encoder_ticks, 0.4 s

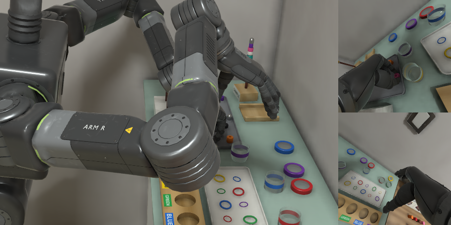R joints 111 35 -72 114 -106 101 -106, 471 -99 1055, 0 0 -100, 100 0 0, 96, tips 15 -12 123, 21 106 124, 4 106 125, -13 107 122, -28 104 102. L joints 108 51 -123 123 41 -68 99, 472 221 780, -1 4 -100, -98 -18 0, 4, tips 15 -33 125, 16 -62 126, 7 -43 74, -10 -40 66, -22 -39 60. Torso joints 204. Base. Camera 235 -1071 1584, 8 87 -48, 100 -7 4
3315,2447,1227,3346,843,3198,847,96,15,-12,123,21,106,124,4,106,125,-13,107,122,-28,104,102,3272,2624,650,3451,2513,1271,3170,4,15,-33,125,16,-62,126,7,-43,74,-10,-40,66,-22,-39,60,204,0,0,2048

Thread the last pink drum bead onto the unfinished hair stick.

3315,2447,1227,3345,843,3198,847,96,15,-12,123,21,106,124,4,106,125,-13,107,122,-28,104,102,3271,2623,649,3451,2513,1272,3170,0,15,-36,123,16,-58,124,6,-43,71,-9,-41,64,-21,-39,58,204,0,0,2048
